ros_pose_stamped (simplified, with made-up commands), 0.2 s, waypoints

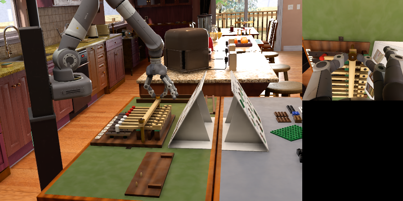R 513 -95 140, 0 0 -100, 82 -57 0, 23, tips 0 -25 175, 30 98 175, 0 22 178, -30 95 176. Base. Camera -164 -1785 627, 34 90 -27, 93 -37 -6
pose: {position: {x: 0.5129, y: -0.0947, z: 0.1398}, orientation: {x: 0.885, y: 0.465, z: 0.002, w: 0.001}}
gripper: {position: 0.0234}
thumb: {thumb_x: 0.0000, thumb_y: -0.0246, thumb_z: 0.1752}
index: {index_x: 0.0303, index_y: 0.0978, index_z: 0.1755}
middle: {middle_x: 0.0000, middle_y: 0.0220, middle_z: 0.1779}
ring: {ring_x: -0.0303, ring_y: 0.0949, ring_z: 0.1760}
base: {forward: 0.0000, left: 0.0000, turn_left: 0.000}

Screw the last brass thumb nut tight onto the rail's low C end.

pose: {position: {x: 0.5117, y: -0.0938, z: 0.1396}, orientation: {x: 0.969, y: 0.246, z: -0.003, w: 0.000}}
gripper: {position: 0.0088}
thumb: {thumb_x: 0.0000, thumb_y: -0.0125, thumb_z: 0.1709}
index: {index_x: 0.0303, index_y: 0.0972, index_z: 0.1757}
middle: {middle_x: 0.0000, middle_y: 0.0020, middle_z: 0.1702}
ring: {ring_x: -0.0303, ring_y: 0.0946, ring_z: 0.1761}
